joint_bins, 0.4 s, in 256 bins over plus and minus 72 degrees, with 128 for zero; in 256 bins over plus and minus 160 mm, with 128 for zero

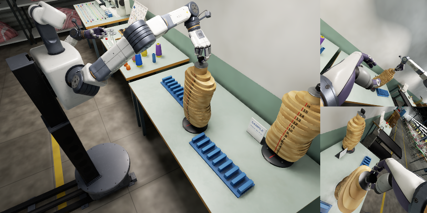R joints -42 147 34 65 100 -101 110, 587 -459 497, 0 0 -100, -20 -98 0, 25, tips 15 26 125, 24 66 125, 6 66 125, -10 43 56, -22 42 51. L joints -14 48 36 130 123 -50 42, 396 253 476, 0 -100 1, -100 0 -8, 44, tips 15 -17 125, 23 -76 126, 6 -77 125, -10 -40 66, -21 -39 59. Torso joints 686. Base. Camera -110 -998 998, 44 58 -69, 76 -65 -6

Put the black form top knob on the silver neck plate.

128 128 128 128 128 128 129 34 126 109 133 129 138 131 128 137 131 128 128 128 128 128 128 128 128 128 128 128 128 128 118 128 128 128 128 128 128 128 128 128 128 128 128 128 128 128 128 128 128 128
